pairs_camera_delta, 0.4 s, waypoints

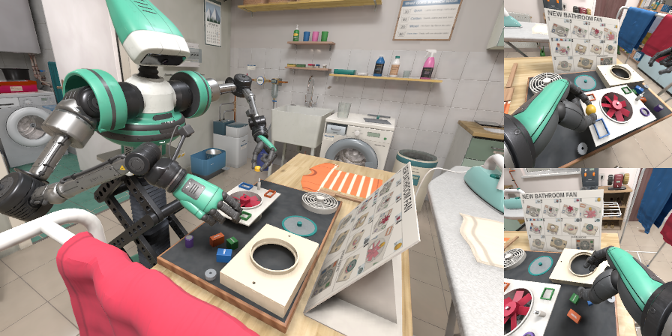R -60 101 599, 37 54 75, 78 27 -57, 43, tips 15 18 124, 24 76 126, 6 76 125, -10 40 66, -21 39 59. L 24 -3 918, -42 86 -29, -84 -24 48, 9, tips 16 -30 124, 16 -63 125, 7 -45 63, -10 -42 57, -22 -42 51. Base. Camera 498, 5 -92 -38

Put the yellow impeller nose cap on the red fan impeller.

R: grip=+1 thumb thumb_x=+0 thumb_y=+0 thumb_z=+0 index index_x=+0 index_y=-1 index_z=+0 middle middle_x=+0 middle_y=+0 middle_z=+0 ring ring_x=+0 ring_y=+0 ring_z=-1 little little_x=+0 little_y=+0 little_z=+0 | L: position x=-30 y=+23 z=-88 rotation rx=-0.9 ry=+9.9 rz=+4.0 grip=-9 thumb thumb_x=+1 thumb_y=-14 thumb_z=-4 index index_x=+2 index_y=+14 index_z=-4 middle middle_x=+0 middle_y=+0 middle_z=+0 ring ring_x=-1 ring_y=-1 ring_z=-1 little little_x=+0 little_y=+1 little_z=+0 | base forward=+0 left=+0 turn_left=+0.0
